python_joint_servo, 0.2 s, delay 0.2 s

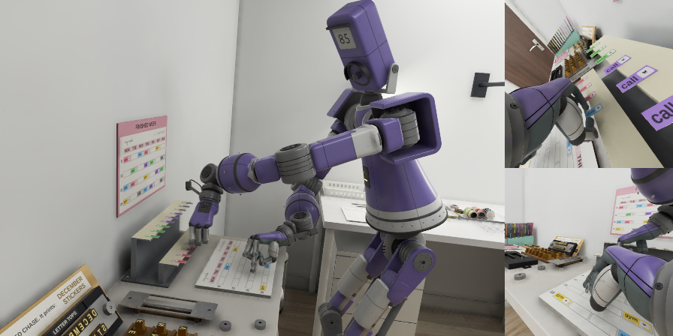R joints 51 -2 -85 77 -43 -47 115, 426 260 39, 35 60 -72, 87 8 49, 0, tips 21 44 80, 17 47 124, 6 43 74, -10 40 66. L joints 90 15 -93 57 45 -96 127, 589 184 57, 1 5 -100, -19 -98 -5, 9, tips 18 -30 106, 18 -64 108, 7 -44 74, -10 -40 66. Torso joints 476. Base. Camera 520 1203 519, -7 -98 -21, -100 6 8
right.servo_j([0.895, -0.031, -1.489, 1.348, -0.758, -0.813, 2.010])
right.gripper.move(0.000)
right.move_thumb(0.021, 0.044, 0.080)
right.move_index(0.017, 0.047, 0.124)
right.move_middle(0.006, 0.043, 0.074)
right.move_ring(-0.010, 0.040, 0.066)
left.servo_j([1.575, 0.263, -1.629, 0.995, 0.792, -1.679, 2.213])
left.gripper.move(0.009)
left.move_thumb(0.018, -0.030, 0.106)
left.move_index(0.018, -0.064, 0.108)
left.move_middle(0.007, -0.044, 0.074)
left.move_ring(-0.010, -0.040, 0.066)
torso.move(0.476)
base.move(0.000, 0.000, 0.000)

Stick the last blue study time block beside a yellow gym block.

right.move_index(0.017, 0.049, 0.125)
left.servo_j([1.574, 0.263, -1.629, 0.995, 0.792, -1.678, 2.213])
left.gripper.move(0.001)
left.move_thumb(0.018, -0.034, 0.107)
left.move_index(0.018, -0.056, 0.108)
left.move_middle(0.007, -0.044, 0.073)
